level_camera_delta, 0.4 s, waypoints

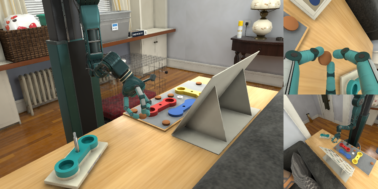R -16 405 792, 30 65 -69, -66 -38 -65, 26, tips 0 -25 152, 12 7 148, -21 12 151. Base. Camera 490, -2 38 92, 100 5 0

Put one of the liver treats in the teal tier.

R360494410500530501485t500508497i501500500m510494496 B500500500
